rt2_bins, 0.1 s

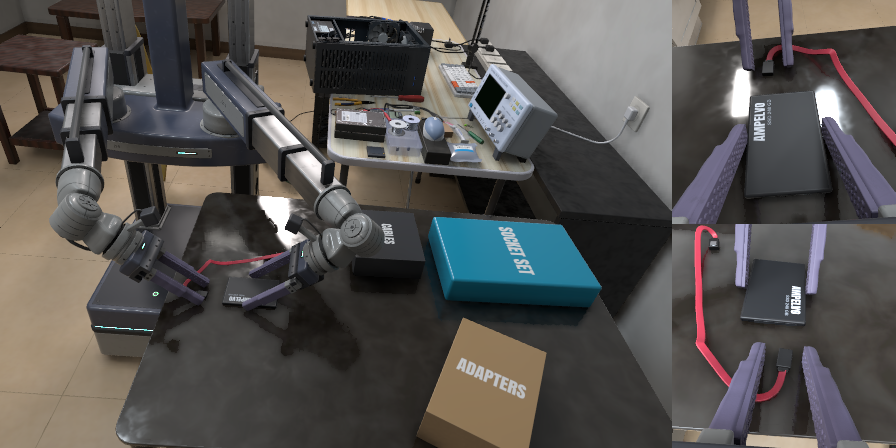R 633 225 15, 0 78 -62, 100 0 0, 34. L 620 322 14, 0 -78 -62, -100 0 0, 69. Camera 1250 420 674, -79 5 -61, -1 100 10

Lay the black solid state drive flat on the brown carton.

0 128 128 129 128 128 128 146 128 128 129 128 128 128 70
